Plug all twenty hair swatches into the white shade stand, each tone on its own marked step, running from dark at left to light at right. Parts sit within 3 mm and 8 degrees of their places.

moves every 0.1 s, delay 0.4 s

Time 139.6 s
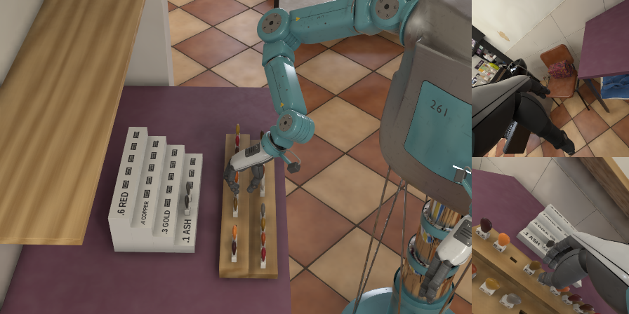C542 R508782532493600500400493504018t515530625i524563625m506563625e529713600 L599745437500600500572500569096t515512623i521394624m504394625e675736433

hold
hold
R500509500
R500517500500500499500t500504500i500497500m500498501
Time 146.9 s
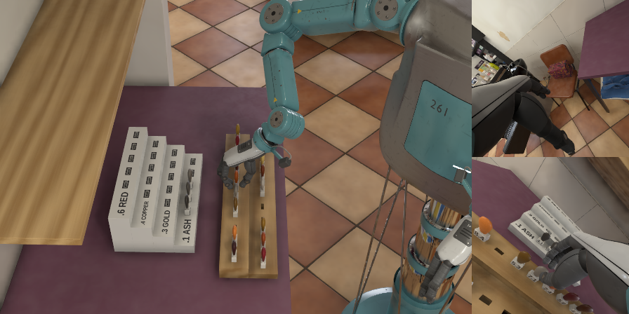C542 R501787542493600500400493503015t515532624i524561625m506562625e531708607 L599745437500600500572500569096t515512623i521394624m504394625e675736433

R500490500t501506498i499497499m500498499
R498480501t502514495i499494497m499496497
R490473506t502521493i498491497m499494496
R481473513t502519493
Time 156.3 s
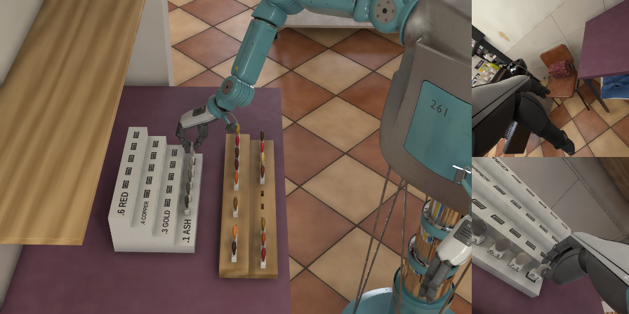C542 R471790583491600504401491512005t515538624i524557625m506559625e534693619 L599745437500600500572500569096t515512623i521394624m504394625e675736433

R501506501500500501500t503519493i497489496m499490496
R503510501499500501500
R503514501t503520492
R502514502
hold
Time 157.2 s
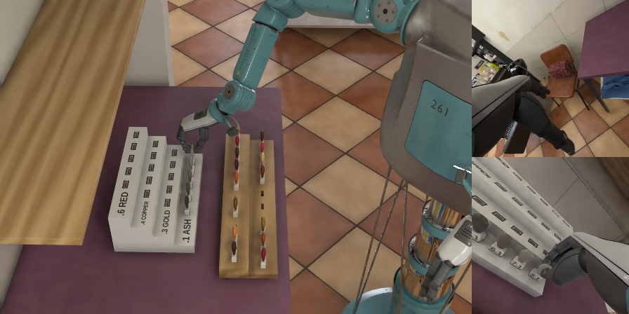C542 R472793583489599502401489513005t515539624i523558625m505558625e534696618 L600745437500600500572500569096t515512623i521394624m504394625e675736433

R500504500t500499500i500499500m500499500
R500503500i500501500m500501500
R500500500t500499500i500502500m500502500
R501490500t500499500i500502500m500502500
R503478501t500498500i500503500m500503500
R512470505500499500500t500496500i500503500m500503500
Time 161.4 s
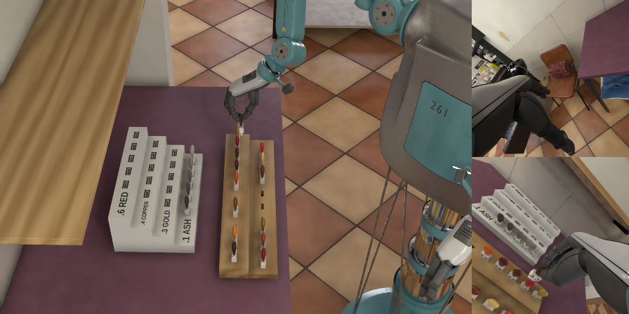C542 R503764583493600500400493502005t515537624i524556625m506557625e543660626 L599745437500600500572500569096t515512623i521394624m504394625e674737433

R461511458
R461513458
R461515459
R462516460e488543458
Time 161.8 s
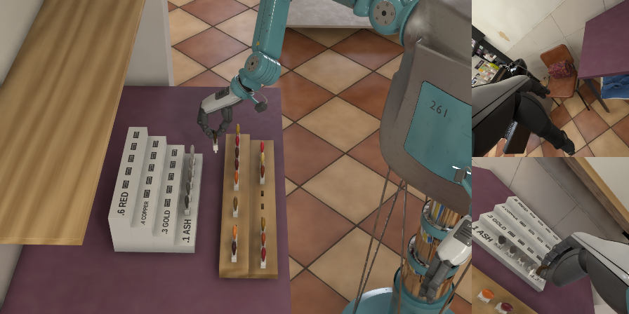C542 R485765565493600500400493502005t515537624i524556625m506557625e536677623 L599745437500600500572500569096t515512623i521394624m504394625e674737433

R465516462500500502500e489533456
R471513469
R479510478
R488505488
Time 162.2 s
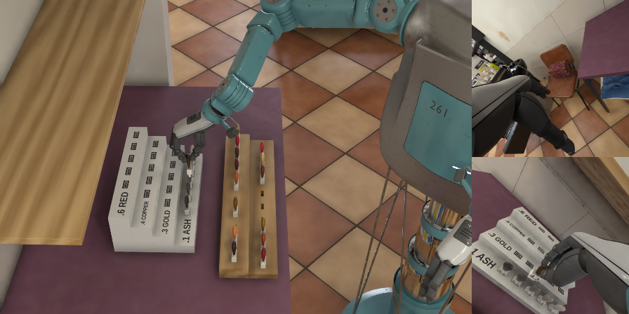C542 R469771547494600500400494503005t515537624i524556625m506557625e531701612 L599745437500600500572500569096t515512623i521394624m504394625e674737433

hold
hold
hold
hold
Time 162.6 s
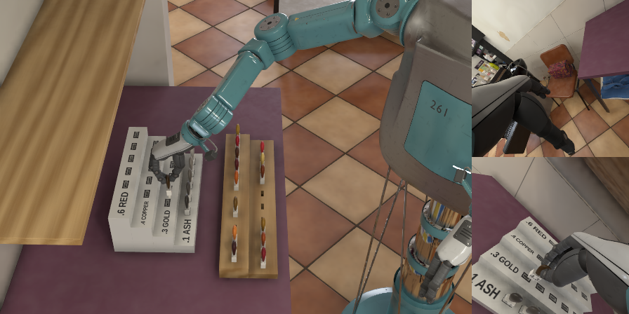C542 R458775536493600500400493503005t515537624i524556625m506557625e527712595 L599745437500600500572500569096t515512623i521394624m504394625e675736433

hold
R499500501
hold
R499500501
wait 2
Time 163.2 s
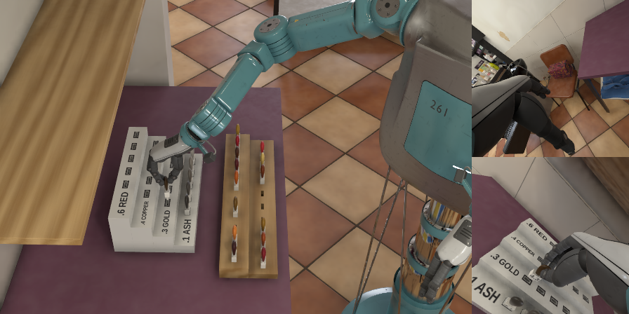C542 R458776535492600500400492502005t515537624i524556625m506557625e527712594 L599745437500600500572500569096t515512623i521394624m504394625e675736433

hold
R500506500500506500500
R499512500500510501500
R499513499500508501500
R500511500
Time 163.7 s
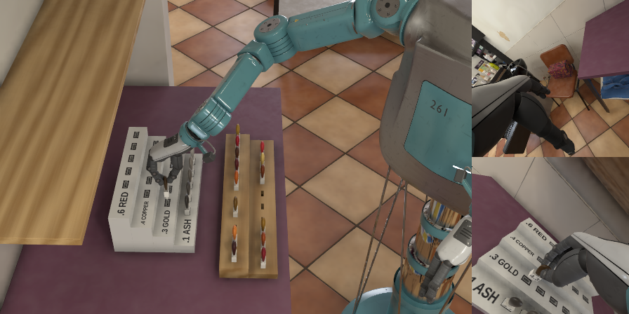C542 R457776536492600500400492502005t515537624i524556625m506557625e527712594 L599745437500600500572500569096t515512623i521394624m504394625e675736433

R500509500
R500508500
R500505500
hold
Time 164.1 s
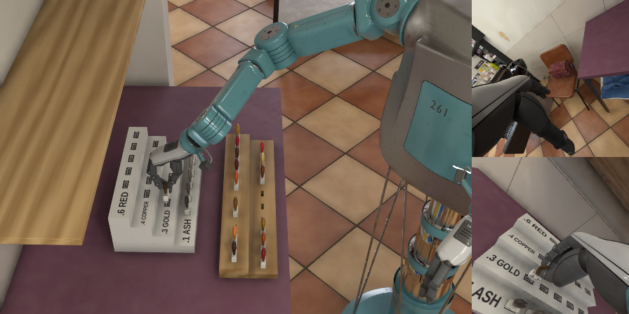C542 R457780535491600501401491513005t515537624i524556625m506557625e527715591 L599745437500600500572500569096t515512623i521394624m504394625e675736433

hold
R502507501501500501500t502518494i497489496
R503511501501501502500t502519493m500491496
R504514501i497489495
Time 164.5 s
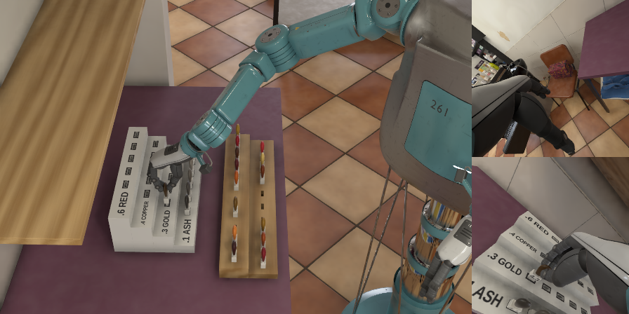C542 R457782535491600501401491513005t515537624i524556625m506557625e527716590 L600745437500600500572500569096t515512623i521394624m504394625e675736433

R503516502
R502514502500500500500
hold
hold
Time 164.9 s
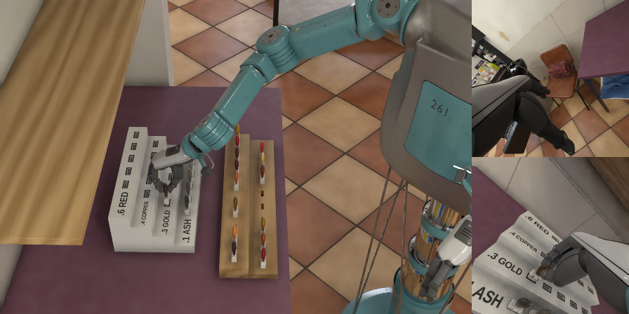C542 R457783535488599501402488513005t515537624i524556625m507557625e528717590 L600745437500600500572500569096t515512623i521394624m504394625e675736433

R500507501t502514495i498492497m499493497
R499504500t501505499i500497499m500497499
R499503500t500499500i500501500m500501500
R499500500t500499500i500501500m500501500
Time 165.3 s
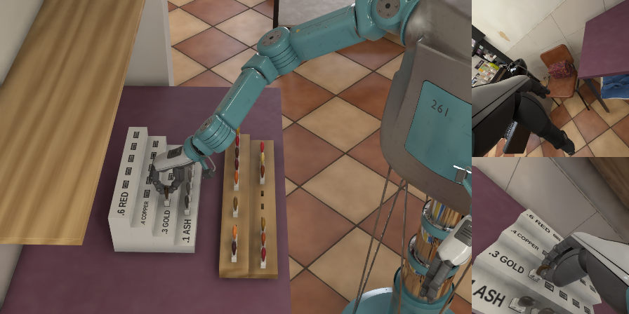C542 R458784535487599501402487514005t514537624i523556625m507557625e528718589 L600745437500600500572500569096t515512623i521394624m504394625e675736433

R500490500t500499500i500502500m500502500
R502479500t500498500i500502500m500502500
R512475498500499499500t500497500i500503500m500503500
R524480495500497498500i500504500m500503500
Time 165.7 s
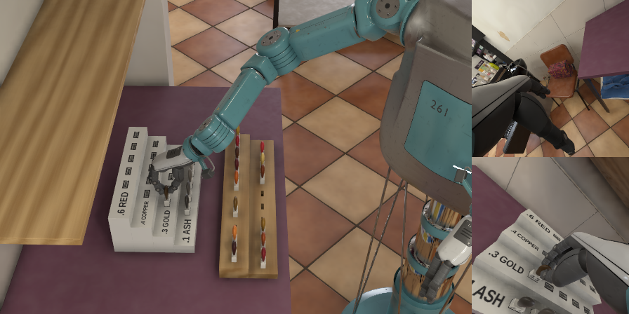C542 R457784535488599501402488514008t514535624i524557625m507558625e528718589 L599745437500600500572500569096t515512623i521394624m504394625e675736433

R537492494500496498500t501497500i500504500
R547504493500496498500m499502500e504498515
R552511494500496498500e505501512
R552513495500496498500e507504510
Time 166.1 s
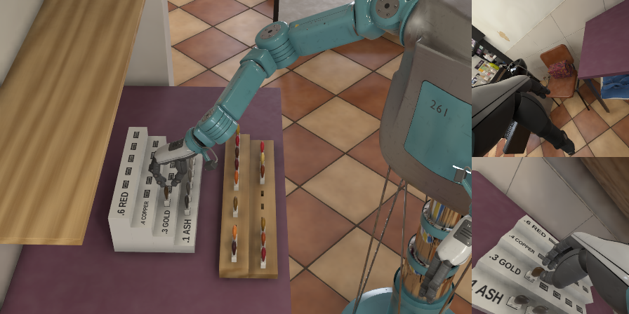C542 R461777535489599501401489512013t514533624i523560625m507561625e528715592 L599745437500600500572500569096t515512623i521394624m504394625e675736433

R551512496500496498500e507506507
R547510496500497498500e507507505
R538506497e505506503
R529503498500499499500
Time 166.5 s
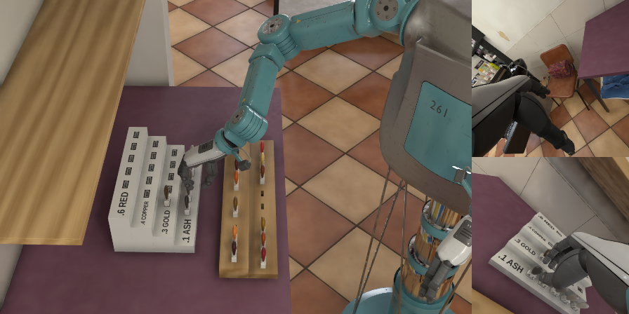C542 R480778532491600500401491506018t515531624i524563625m506563625e529714598 L599745437500600500572500569096t515512623i521394624m504394625e674737433

R516502500
R505501500
hold
hold
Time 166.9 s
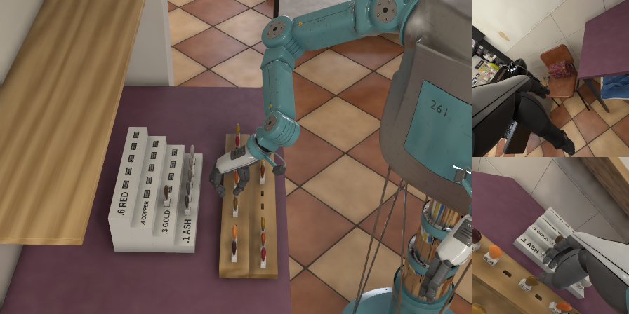C542 R499781530493600500400493503018t515531624i524563625m506564625e532717601 L599745437500600500572500569096t515512623i521394624m504394625e674737433

hold
hold
hold
R500500499
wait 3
R500509500
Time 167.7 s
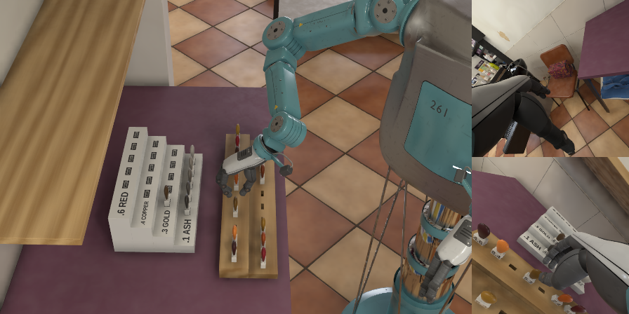C542 R501782530493600500400493502018t515531624i524563625m506564625e533718601 L599745437500600500572500569096t515512623i521394624m504394625e674737433

R500518500t500502500i500498500m500498500
R501519501t500504500i500496500m500495500
R500514500
R500507500t500504500i500496500m500495500
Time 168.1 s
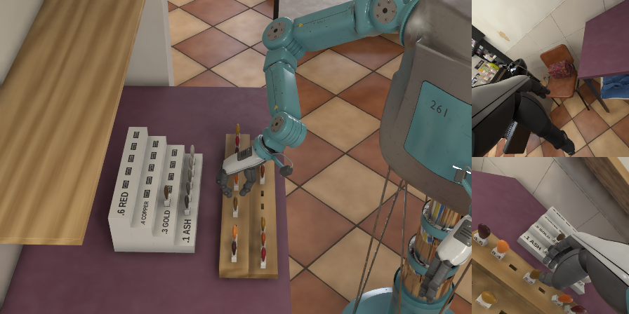C542 R501782530493600500400493502018t515531624i524563625m506564625e533718601 L599745437500600500572500569096t515512623i521394624m504394625e674737433

R500503500t500503500i500496500m500495500
Rt500503500i500496500m500495500
R500498500t500500499i500501500m500499500
R499488501t501508498i499498499m500498498
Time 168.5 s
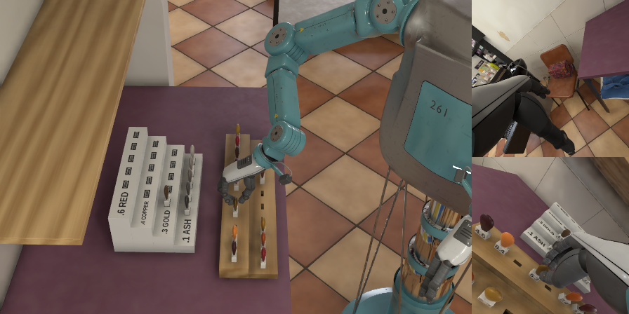C542 R501789530493600500400493502011t515534624i524559625m506559625e534721600 L599745437500600500572500569096t515512623i521394624m504394625e674737433

R496476501t502515495i499495498m500495497
R486467505t502519493i498491497m499492496
R474465510
R461471515i498490497m499491496
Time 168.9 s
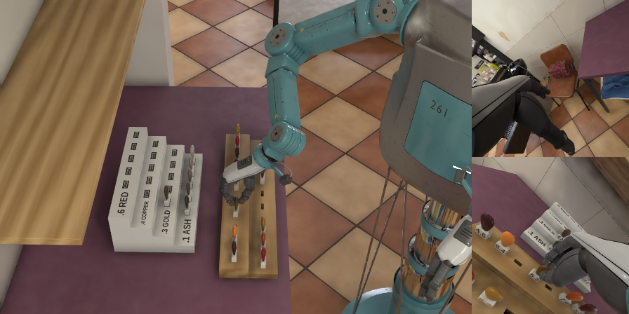C542 R501788530493600500400493502008t515534624i524558625m506557626e534721600 L599745437500600500572500569096t515512623i521394624m504394625e674737433

R453480518i499490496
R449489520500500501500t501516494
R448496520t501517494e496487503
R450502520e496493498
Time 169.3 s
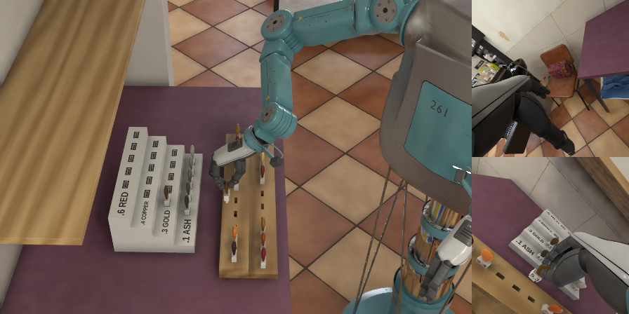C542 R494775533493600500400493502005t516537623i523558625m506557625e532714603 L599745437500600500572500569096t515512623i521394624m504394625e674737433

R453507519e497499495
R463511515
R474511510
R487508505
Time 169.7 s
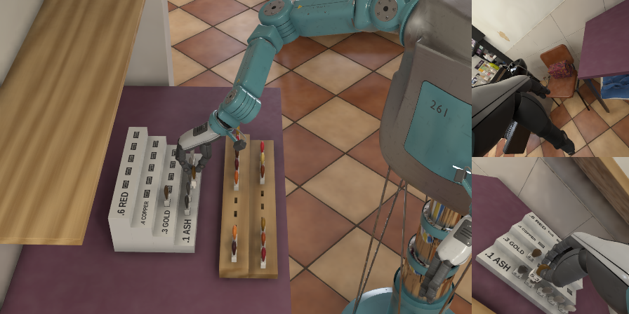C542 R472771541493600500400493502005t515537624i524557625m506556625e530706606 L599745437500600500572500569096t515512623i521394624m504394625e674737433

hold
hold
hold
R499508500500497501500
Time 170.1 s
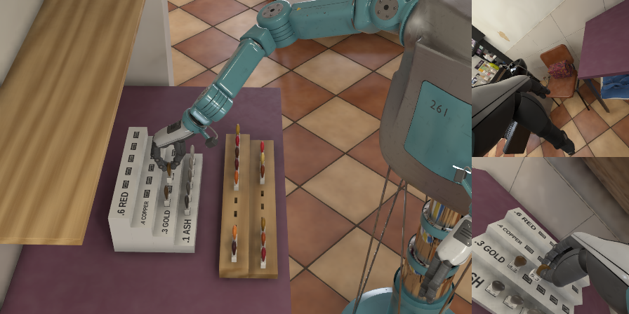C542 R458775547493600500400493502005t515537624i524557625m506556625e528707604 L599745437500600500572500569096t515512623i521394624m504394625e675736433

R499516500499495500500
R500518500499496500500
R500514500
R500508500
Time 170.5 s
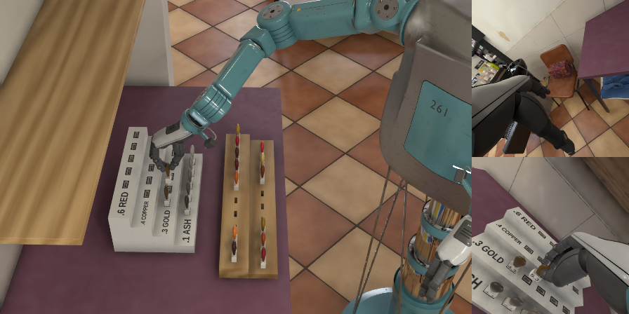C542 R458776547492600500400492502005t515537624i524557625m506556625e528708603 L599745437500600500572500569096t515512623i521394624m504394625e675736433

hold
hold
hold
R502507501500500500500t502519493i498490497m500491496
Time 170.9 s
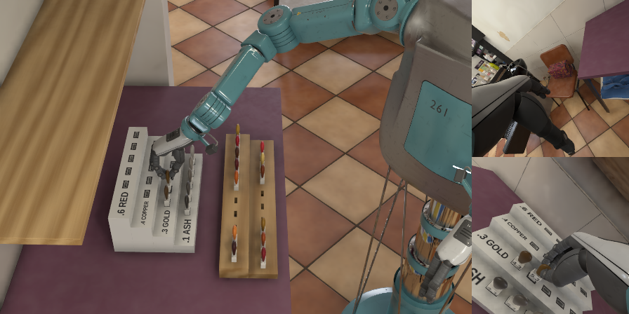C542 R457782547492600498400492497005t515537624i524557625m506556625e529710602 L599745437500600500572500569096t515512623i521394624m504394625e675736433

R503511501499500501500t502520492i497490496
R503514501m499490495
R503515502
R502514502
hold
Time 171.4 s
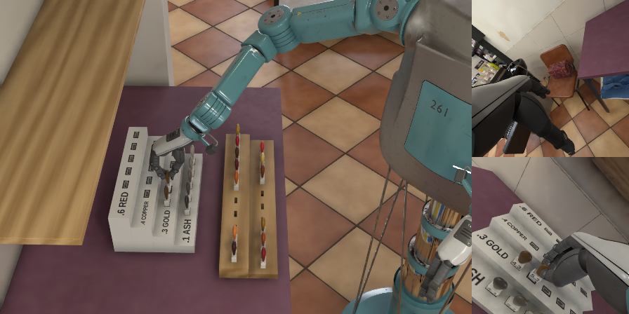C542 R457782547491600498400491497005t515537624i524557625m506556625e529710602 L600745437500600500572500569096t515512623i521394624m504394625e675736433

hold
hold
R501506501t501509497i499494498m500495498
R500504500t500499500i500499500m500499500
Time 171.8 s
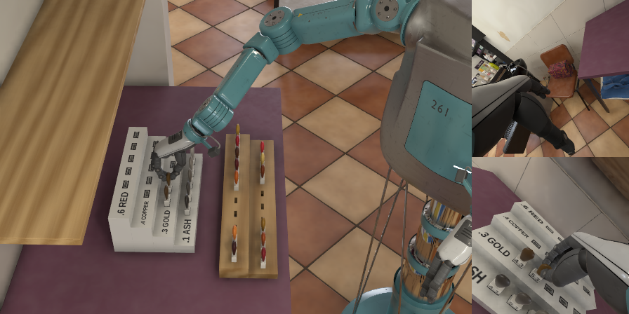C542 R458784547490599497401490497005t515537623i523557625m506556625e530712603 L600745437500600500572500569096t515512623i521394624m504394625e675736433

R499502500i500501500m500501500
R500499500t500499500i500502500m500502500
R501490499t500499500i500503500m500503500
R503479498t500498500i500503500m500503500
R513473494500501500500t500497500m500504500
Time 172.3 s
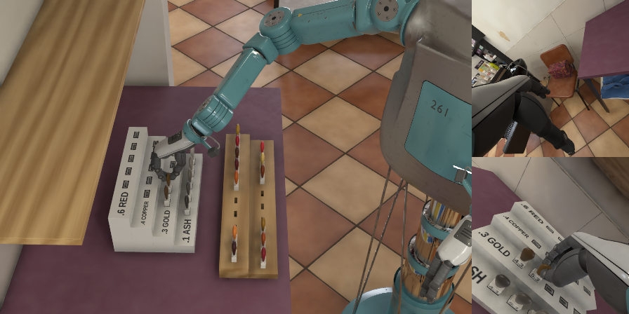C542 R458784547490599497401490497006t515536624i523558625m506556625e530712602 L600745437500600500572500569096t515512623i521394624m504394625e675736433

R526476488t500497500i500502500
R537485482501501499500i501501500
R545495478501501499500t500498500i501501500m501501500e500501500
R548503476501501499500
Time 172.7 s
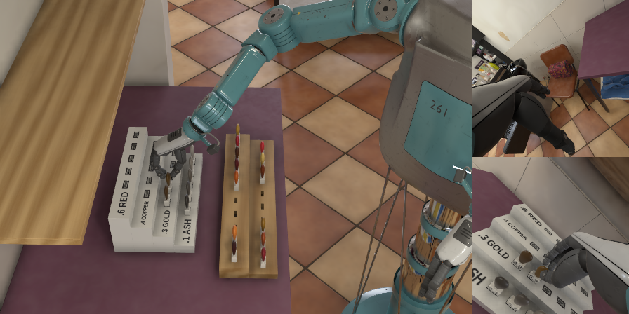C542 R458780547491600497400491497011t515534624i523561625m506559625e530710604 L599745437500600500572500569096t515512623i521394624m504394625e675736433

R548508476
R548512477501502499500t500499501m500501500
R548515477
R547516477
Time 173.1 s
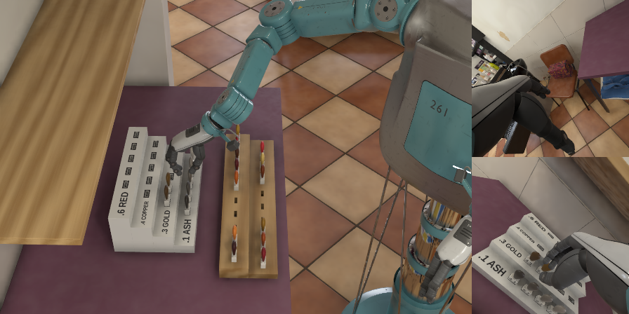C542 R473774540491600498400491499016t515532624i524563625m506562625e530707606 L599745437500600500572500569096t515512623i521394624m504394625e675737433

R547517478500501499500
R545516478e509525478
R542516480501501499500e509523477
R534513483
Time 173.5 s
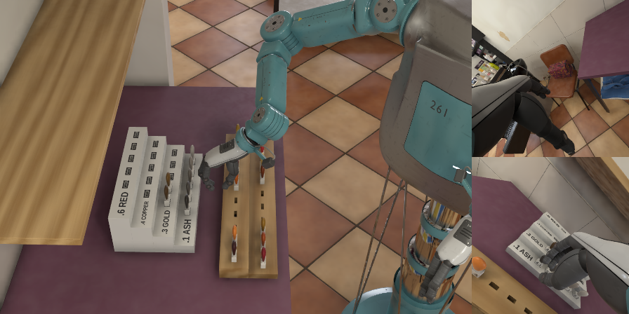C542 R490777531492600499400492501018t515530624i524563625m506563625e532716602 L599745437500600500572500569096t515512623i521394624m504394625e674737433

R525510488
R513505494
hold
hold
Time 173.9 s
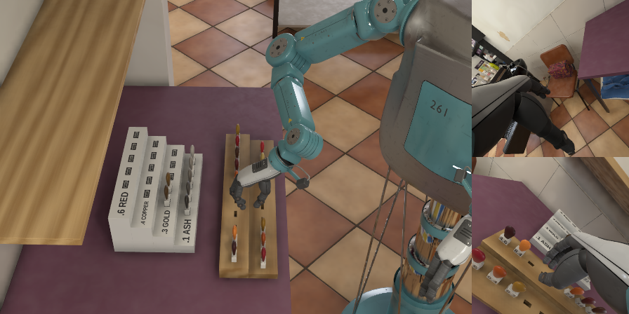C542 R512784521492600500400492502018t515530625i524563625m506564625e535726593 L599745437500600500572500569096t515512623i521394624m504394625e674736433

hold
R499510500
R500518500t500504500i500498500m500498500
R500519500t500506500i500495500m500496500
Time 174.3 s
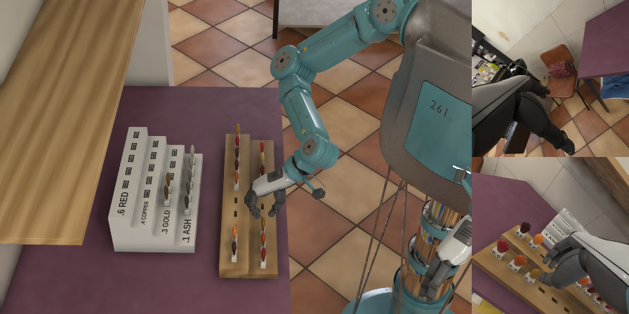C542 R519787518493600500400493502018t515530625i524563625m506564625e538731589 L599745437500600500572500569096t515512623i521394624m504394625e674737433

R500513500t500506500m500496500
R500507500t500506500i500495500m500495500
Rt500505500i500495500m500495500
R500501500t500502499i500499500m500501500
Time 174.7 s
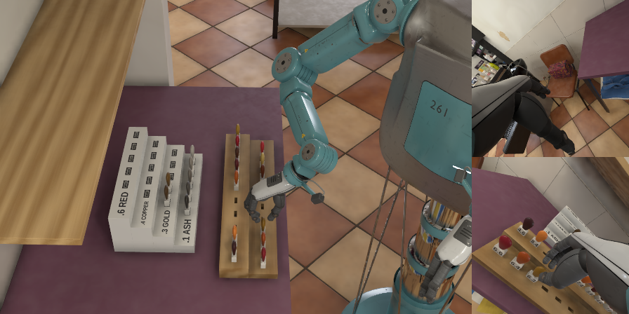C542 R518792518493600501400493502016t515532625i524562625m506563625e539732589 L599745437500600500572500569096t515512623i521394624m504394625e675737433

R500499500t501509497i499497499m500498499
R500491501t502516494i498494497m499494497
R498481502t502520492i498491496m499491496
R491475507
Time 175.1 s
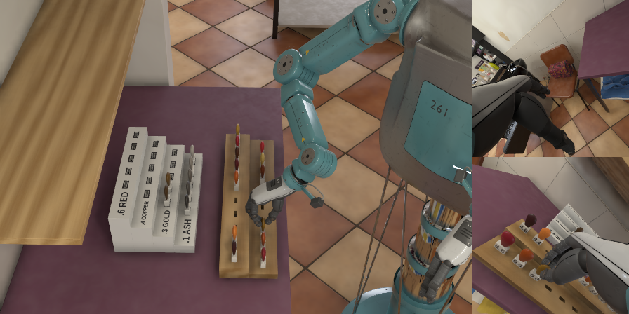C542 R518794518493600500400493502007t515536625i524557626m506558626e540733589 L599745437500600500572500569096t515512623i521394624m504394625e675737433

R482475513i498490497m500490496e487480515
R472476521i498489496e486473522
R465476526e487469526
R463479529e490467528
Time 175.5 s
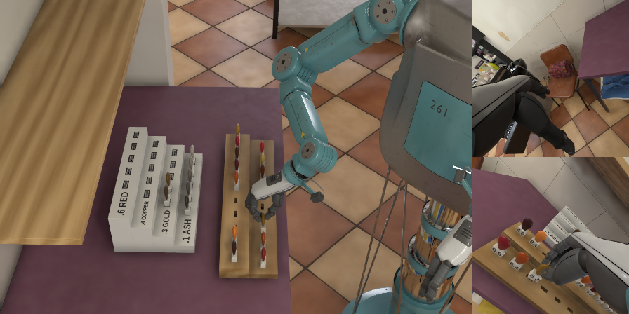C542 R518789518493600500400493502005t515538624i524558625m506559625e539732589 L599745437500600500572500569096t515512623i521394624m504394625e675737433

R462482530
R460484531
R459487531
R458490530500500501500
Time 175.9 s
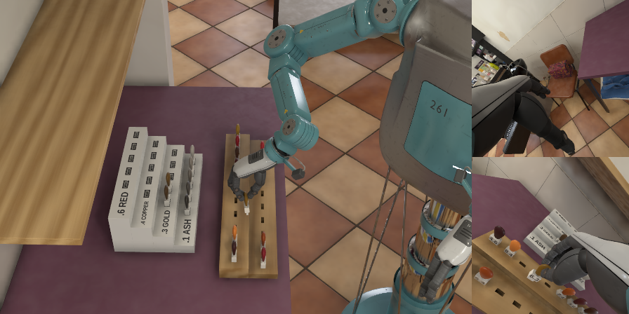C542 R506779528493600500400493502005t515538624i524557625m507559625e534721598 L599745437500600500572500569096t515512623i521394624m504394625e675737433

R457492530
R457495530
R457498529
R458503526
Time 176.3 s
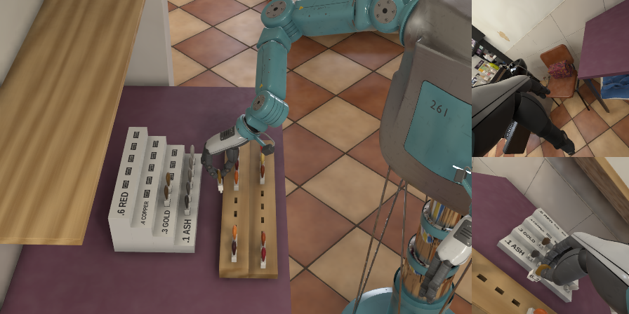C542 R489773541493600500400493502005t515538624i524557625m507558625e532708609 L599745437500600500572500569096t515512623i521394624m504394625e675737433

R460508522
R468511516
R477510510
R488506505
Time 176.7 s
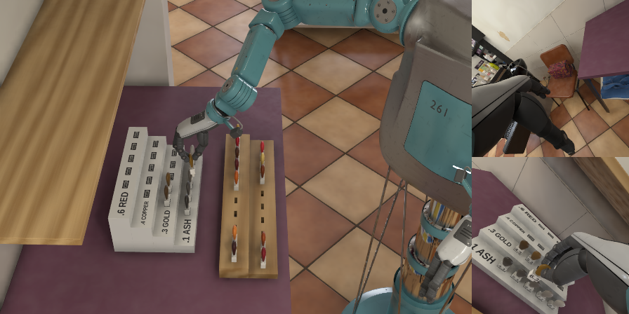C542 R471771553492600500400492502005t515538624i524557625m507559625e532700613 L599745437500600500572500569096t515512623i521394624m504394625e675737433

hold
R500500500
hold
R500501500500502501500
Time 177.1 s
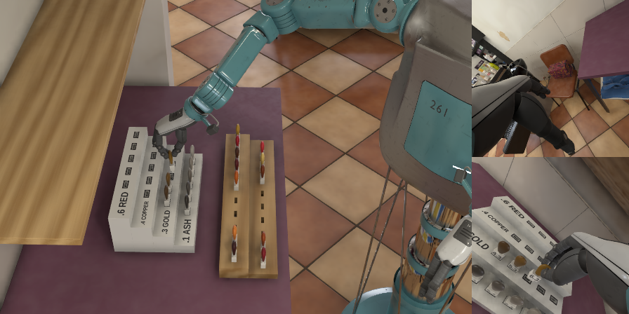C542 R458775559493600500400493502005t515538624i524557625m507559625e531702611 L599745437500600500572500569096t515512623i521394624m504394625e675737433

R501507500502507504500
R502512499503512507500e499514489
R502513498503509505500
R500510499t503518493m499490494
R500509501
